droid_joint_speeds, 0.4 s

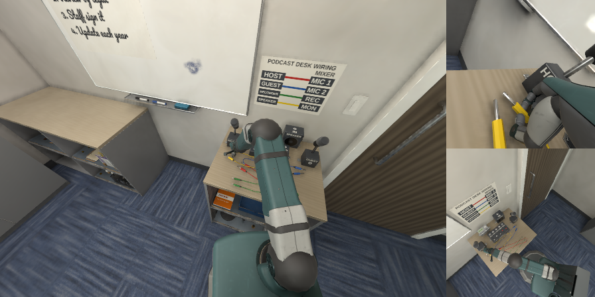R joints -7 56 92 -7 0, 693 93 -7, 3 0 -100, 99 12 3, 0, tips 17 37 104, 18 60 105, 6 43 70. Torso joints 659. Base. Camera 19 171 790, 68 -1 -74, -2 -100 0

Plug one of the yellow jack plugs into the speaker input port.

[0.01, -0.03, 0.14, -0.17, 0.66, 1.00, -0.003, -0.029, 0.015, -0.006, 0.025, 0.012, 0.000, 0.000, -0.011, 0.000, 0.000, 0.000, 0.000]
